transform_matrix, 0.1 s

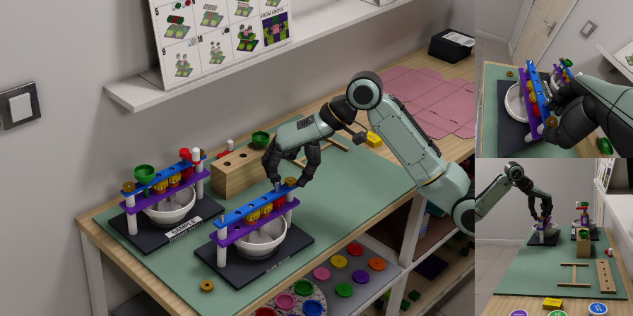R 547 93 165, 6 4 -100, 88 47 8, 34, tips 20 29 148, 31 83 150, 8 83 150, -13 49 80. Base. Camera 115 1134 1000, 39 -72 -57, -87 -49 3
matrix: -0.470 0.881 0.064 0.547 0.883 0.468 0.040 0.093 0.005 0.075 -0.997 0.165; gripper: 0.034; thumb: 0.020 0.029 0.148; index: 0.031 0.083 0.150; middle: 0.008 0.083 0.150; ring: -0.013 0.049 0.080
base: 0.000 0.000 0.000

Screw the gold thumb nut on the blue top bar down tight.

matrix: -0.463 0.884 0.064 0.545 0.887 0.462 0.031 0.090 -0.003 0.071 -0.997 0.165; thumb: 0.020 0.030 0.148; ring: -0.013 0.048 0.079
